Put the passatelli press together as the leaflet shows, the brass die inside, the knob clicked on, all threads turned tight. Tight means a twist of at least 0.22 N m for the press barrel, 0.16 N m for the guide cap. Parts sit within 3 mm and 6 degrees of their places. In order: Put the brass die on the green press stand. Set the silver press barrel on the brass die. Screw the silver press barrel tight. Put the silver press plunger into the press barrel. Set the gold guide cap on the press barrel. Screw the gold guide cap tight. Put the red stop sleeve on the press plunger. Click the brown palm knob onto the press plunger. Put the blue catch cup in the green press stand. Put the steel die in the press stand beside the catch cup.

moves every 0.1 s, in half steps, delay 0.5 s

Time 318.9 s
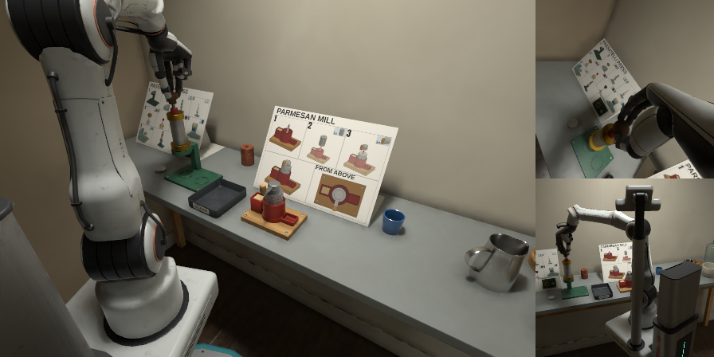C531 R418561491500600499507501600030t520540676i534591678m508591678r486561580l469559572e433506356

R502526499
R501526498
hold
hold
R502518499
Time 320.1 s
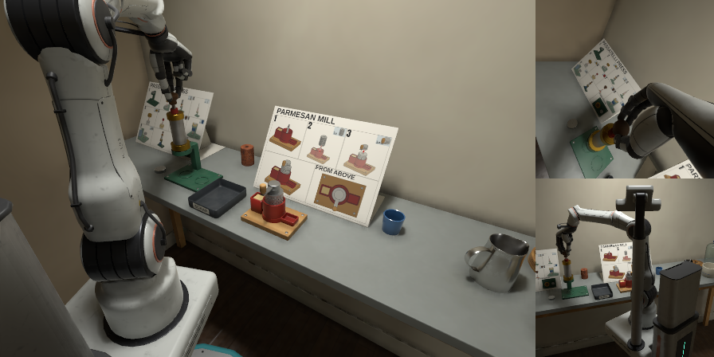C531 R418561491500600500507500600029t520540676i534591677m508590678r486561580l469559572e433506356

R501496498498500501500
hold
hold
R503498497
hold
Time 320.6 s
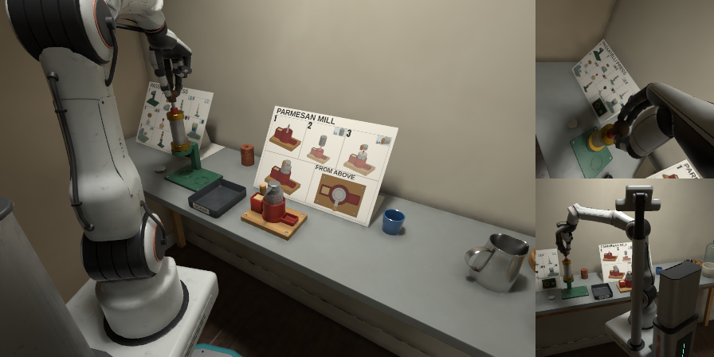C531 R418559491500600499507501600030t520540676i534591677m508591678r486561580l469559572e433506356

R501500496
R501506496500500500500
R501508496
R501506498
R501502498t502515496i499493498m500492497
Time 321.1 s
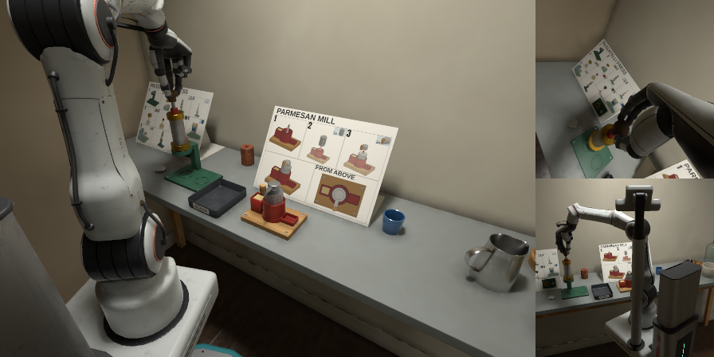C531 R418559491500600498507502600030t520540676i534591677m508590678r486561580l469559572e433506357

Rt500501500i500500501m500499500
Rt500499500i500501500m500501500
Rt499499500i500501500m500502500
Rt500498499i500502499m500502499
Rt500498500i500502500m500502500
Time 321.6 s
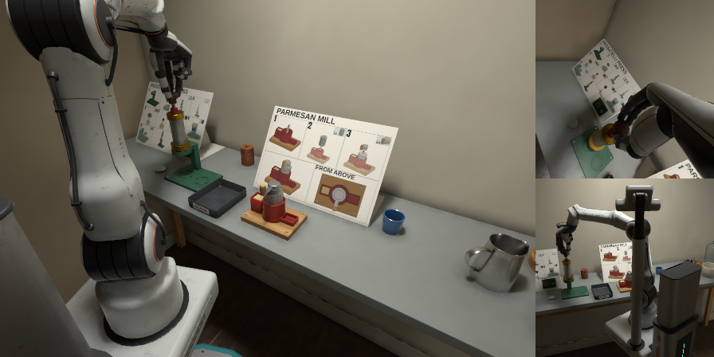C531 R418561491500600499507501600030t520540676i534591677m508590678r486561580l469559572e433506356

Rt500492500i500509500m500510500r500497504l501498504
Rt501493500i500508500r501495505l500498505
Rr500498508l501497505
Rt501499500m501502500r500499505l501499506
Rr500499505
Rr500500503l500501504
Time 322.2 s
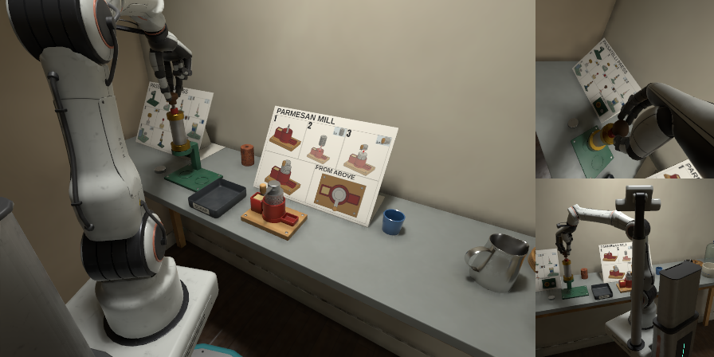C531 R418561491500600498507502600036t520536676i534595678m508594678r486561580l469559572e433506356

Rr500500503l500500503
Rr500500503
Rr500500503
R501484498l501499501
R502458499r500501501
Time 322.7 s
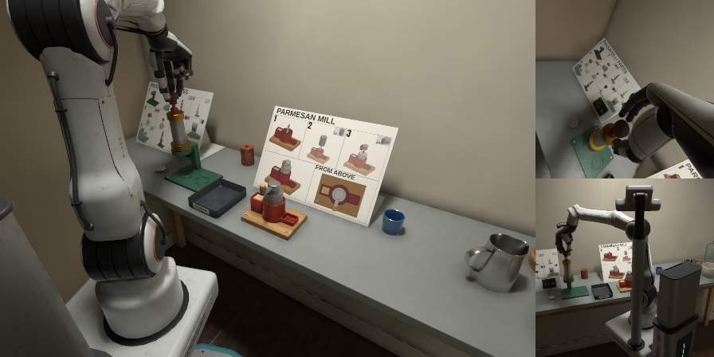C531 R418561491500600498507502600052t521530676i534602678m509603678r486556589l469556581e433506356

R510430494501502502500t500494500i500507500m500506500
R525408486500506506500t500492500i500509500m500508500
R554428472502510509500
R590478455503514511500
R609522444503514513500
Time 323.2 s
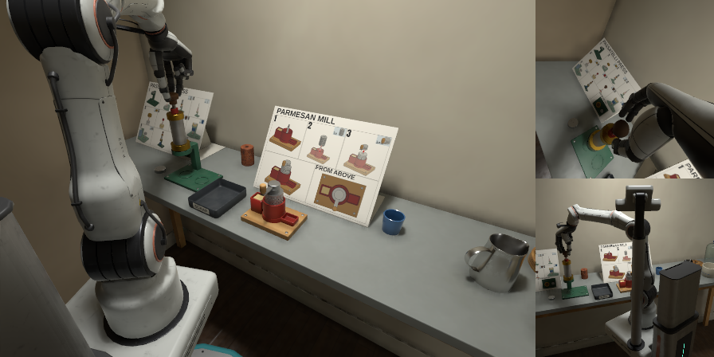C531 R418560491500600498507502600052t521530676i534602678m509603678r486556594l469556584e433506357

R617534439503514513500
R614536441503514511500
R617538439504516509500
R612538440502516509500
R612538440502514509500
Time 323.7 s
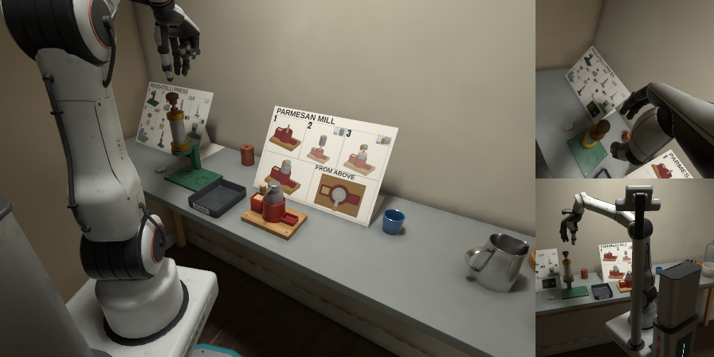C531 R429544486494600500514500599067t521522676i534611678m509611678r486557594l470555584e434505352

R614538441502514509500
R615540439501514511500
R612540440501514511500
R612540440502514509500
R612538442502514509500
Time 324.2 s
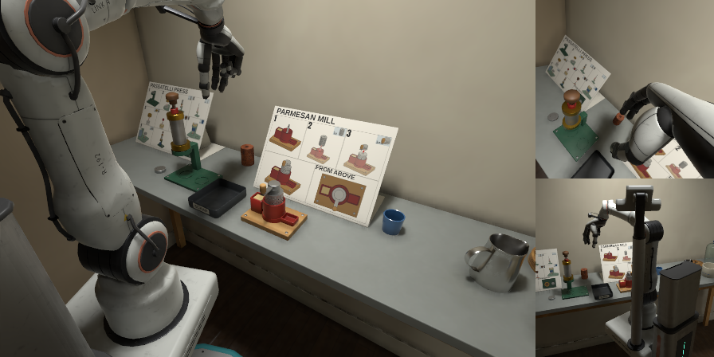C531 R460554470482598506527499596068t521522676i534611678m509611678r486557594l470555584e431505337

R612540442504514509500
R612540442504516509500
R612540440504516509500
R610540442504514507500
R608540441506514508500
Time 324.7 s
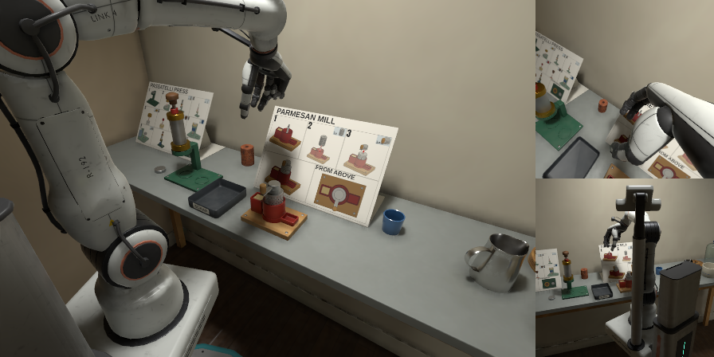C531 R490565454473595512539499592068t521522676i534611678m509611678r486557594l470555584e429505339

R610540442506514508500
R612540440506514508500
R610540442506514508500
R610540442506514508500
R607540443506514508500
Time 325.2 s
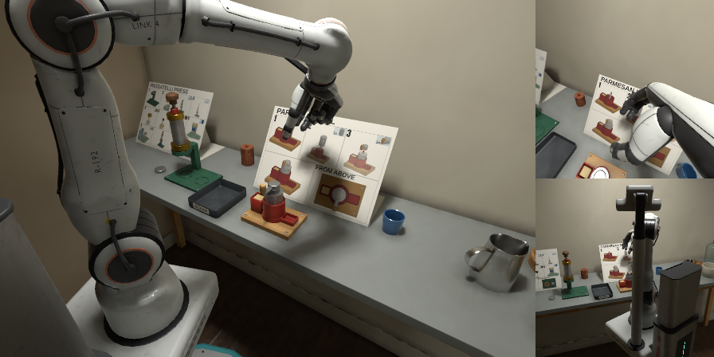C531 R521575439466591521551499586068t521522676i534611678m509611678r486557594l470555584e439505348

R607540443506516508500
R608540441506516508500
R607542443506514508500
R603550446508516508500
R595566450508516508500
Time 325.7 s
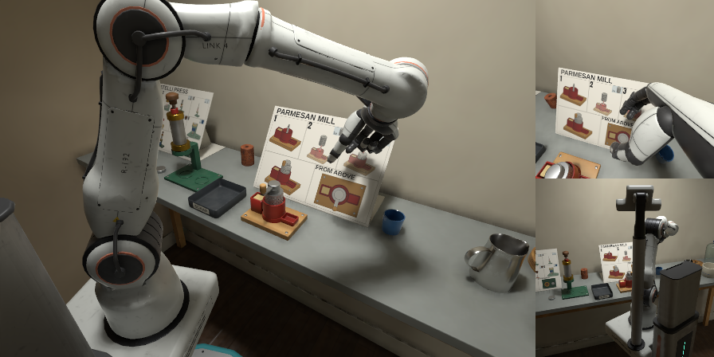C531 R551586423461586532562499579068t521522676i534611678m509611678r486557594l470555584e462510351

R576578459509516507500
R554586472507514504500
R532576484505510504500
R517558492504508501500
R506534500
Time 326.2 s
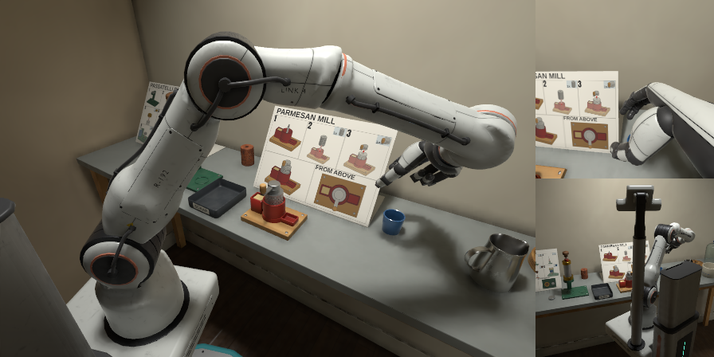C531 R581597408458580543572500570068t521522676i534611678m509611678r486557594l470555584e488523348

R499514502
hold
hold
hold
hold
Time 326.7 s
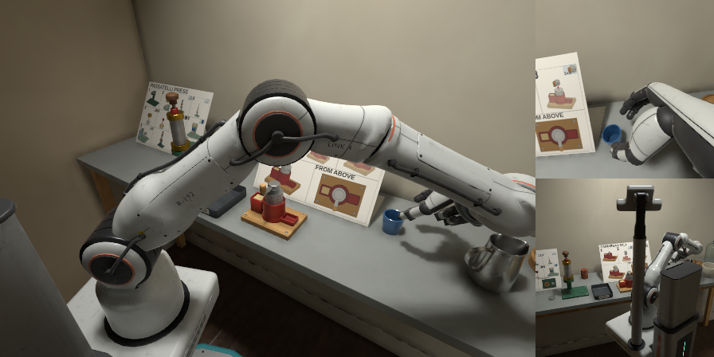C531 R595617401458574552578500562068t521522676i534611678m509611678r486557594l470555584e502537344

R495498503
hold
R495498503
hold
hold
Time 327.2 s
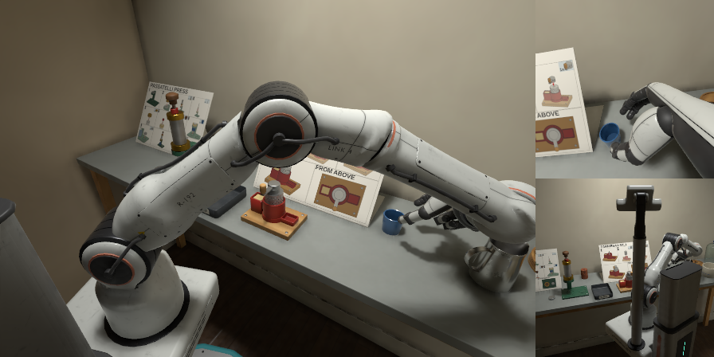C531 R596619401459574553579500562068t521522676i534611678m509611678r486557594l470555584e502537344

hold
R491512510
R482526518
R479532521
R482528520
R484526520500502500500
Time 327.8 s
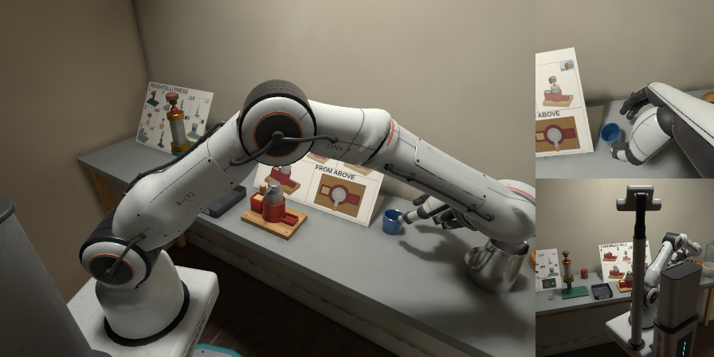C531 R595619401459574553579500562068t521522676i534611678m509611678r486557594l470555584e502537345

R482526520
R485522517
R488518513
R492510508
hold
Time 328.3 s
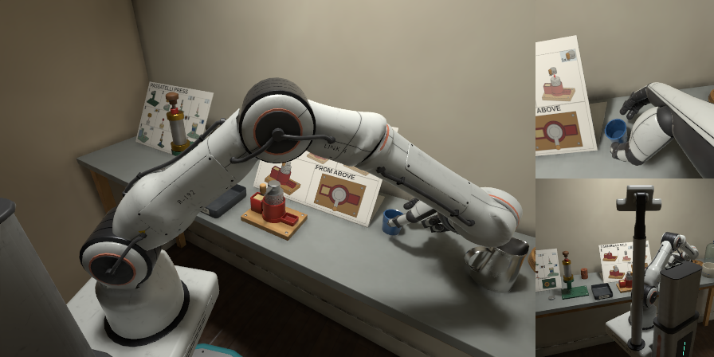C531 R591626406459574553579500562068t521522676i534611678m509611678r486557594l470555584e502536346

hold
Rt500503500i500498500m500497500
Rt500509500i500492500m500492500
Rt500512500i500488500m500488500
Rt500510500i500489500m500488500
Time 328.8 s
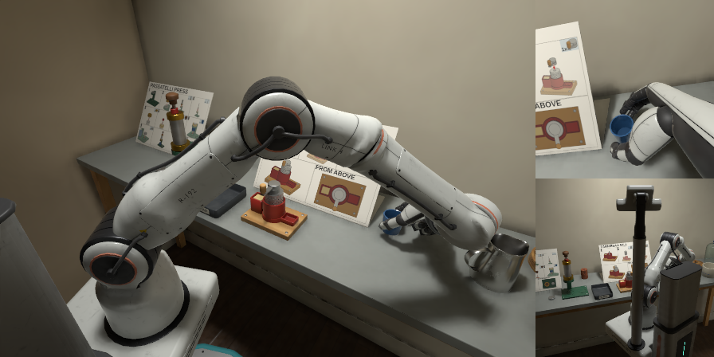C531 R589631410459574553579500561068t521522676i534611678m509611678r486557594l470555584e501536348

Rt500499500m500494500
Rt500503499i499501500m500500499r500500499
Rt501509498i499500499m500499498r500500496l500501497
Rt501514498i499498499m499497498l501501496
Rt501511498r500500496l501501496
Rt500511498i499494499m500493498r500500496l501501496
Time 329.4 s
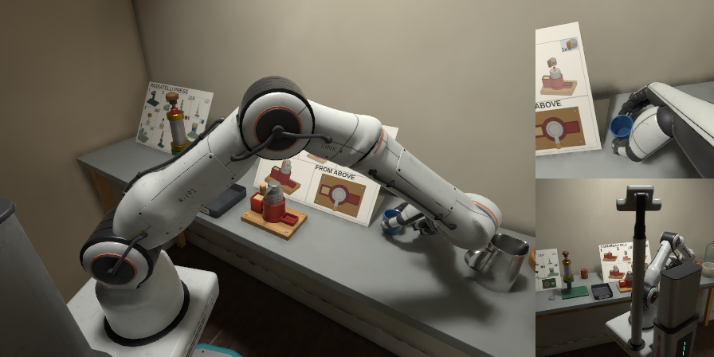C531 R589631409459574553579500561050t521530677i534602678m509601678r486557594l470555584e501536348

Rr500500496
Rr500501496l500501497
Rr500501496l500501497
hold
Rr499501496l500501497
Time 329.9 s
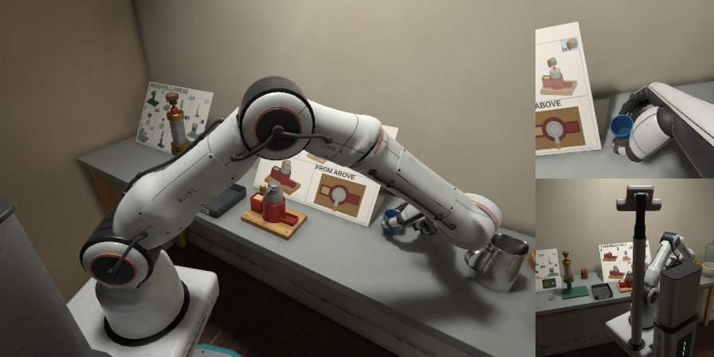C531 R589631409459574553579500561049t522531676i534603678m509602678r486557590l470556581e501536348

hold
R499498498
Rr500502498l500501498
hold
hold
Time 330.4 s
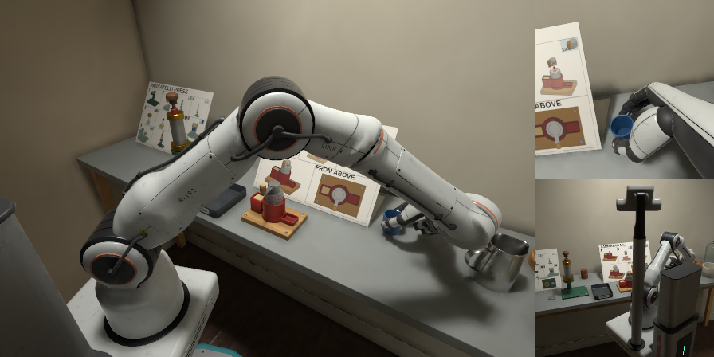C531 R589631409459574553579500561049t521531676i533602678m509602678r487558583l470558575e501536348

R499470498498502499500
R496440493494504500500
R483420485481514501500
R469418479470522502500
R451424488468526501500
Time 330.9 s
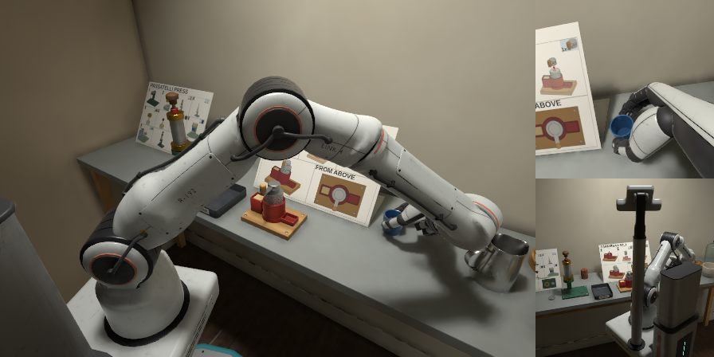C531 R589631409459574553579500561049t521531676i533602678m509602678r486560579l469560572e501536348

R439442504468524501500
R427452523472520503500
R421456536476518504500
R413462544478514504500
R407464551481512503500
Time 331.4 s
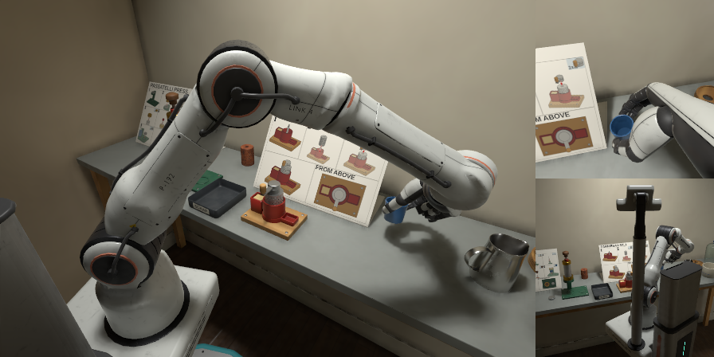C531 R585615405465581547586509549049t521531676i533602678m509602678r486560579l469560572e489524348

R405468556485512502500
R405470558487510503500
R403474558489508501500
R400474559492508500500
R400478559492508500500
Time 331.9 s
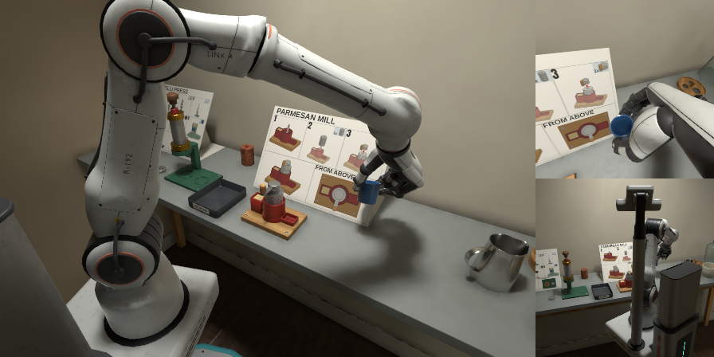C531 R564604412471589534594520528049t521531676i533602678m509602678r486560579l469560572e461510351

R398480561494508500500
R395484562496506499500
R391488561496506499500
R388494558496506501500
R382500556498506501500
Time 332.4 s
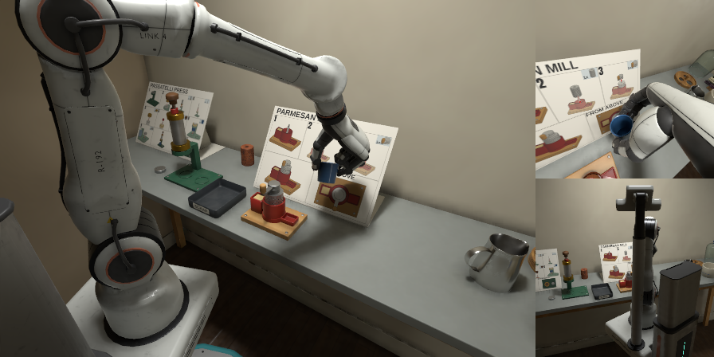C531 R539596427475592529597521516049t521531676i533602678m509602678r486560579l469560572e439505348

R378508551498506499500
R374512548496508499500
R370518540497510497500
R372522535497510495500
R373524531498512493500
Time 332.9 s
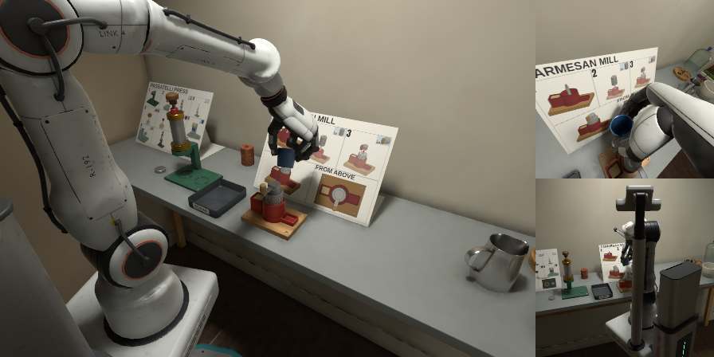C531 R510593443480594527598519507049t521531676i533602678m509602678r486560579l469560572e429505340

R380524528498512493500
R380528527500514492500
R380530527501518488500
R375534529502522484500
R371540530503526482500
